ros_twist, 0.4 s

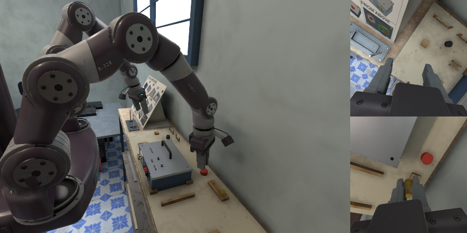R 495 -125 953, 12 1 -99, 81 58 10, 17. L 372 329 1008, 28 14 -95, 42 -91 -1, 60. Base. Camera 196 -556 1336, 36 85 -38, 93 -37 5

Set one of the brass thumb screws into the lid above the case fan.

right_twist: {linear: {x: -0.095, y: 0.061, z: 0.029}, angular: {x: -0.12, y: 0.20, z: 1.41}}
right_gripper: {position: 0.009}
left_twist: {linear: {x: 0.001, y: 0.000, z: 0.000}, angular: {x: 0.00, y: 0.00, z: 0.00}}
left_gripper: {position: 0.060}
cmd_vel: {linear: {x: 0.000, y: 0.000}, angular: {z: 0.000}}
